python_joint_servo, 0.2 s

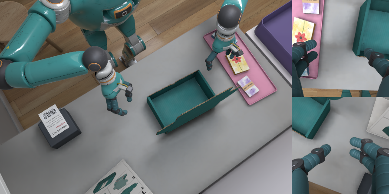R joints 109 82 -55 118 -91 87 -57, 528 -215 1033, 44 9 -89, 47 -87 15, 33, tips 0 -26 145, 12 25 147, -12 24 147. L joints 107 65 -56 99 -94 99 -32, 569 190 986, 23 0 -97, 1 -100 0, 84, tips 0 52 145, 12 -49 146, -12 -50 147. Torso joints 390. Base. Camera 772 -307 1948, -24 17 -96, 56 83 1
right.servo_j([1.910, 1.436, -0.964, 2.057, -1.592, 1.521, -0.996])
right.gripper.move(0.033)
right.move_thumb(0.000, -0.026, 0.145)
right.move_index(0.012, 0.025, 0.147)
right.move_middle(-0.012, 0.024, 0.147)
left.servo_j([1.868, 1.132, -0.969, 1.721, -1.637, 1.728, -0.562])
left.gripper.move(0.084)
left.move_thumb(0.000, 0.052, 0.145)
left.move_index(0.012, -0.049, 0.146)
left.move_middle(-0.012, -0.050, 0.147)
torso.move(0.390)
base.move(0.000, 0.000, 0.000)

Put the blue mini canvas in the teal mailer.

right.servo_j([1.888, 1.425, -0.832, 2.068, -1.597, 1.602, -0.988])
right.gripper.move(0.034)
right.move_thumb(0.000, -0.027, 0.145)
right.move_index(0.012, 0.025, 0.146)
right.move_middle(-0.012, 0.025, 0.147)
left.servo_j([1.896, 1.139, -0.910, 1.739, -1.640, 1.781, -0.551])
left.gripper.move(0.085)
left.move_thumb(0.000, 0.051, 0.145)
torso.move(0.368)
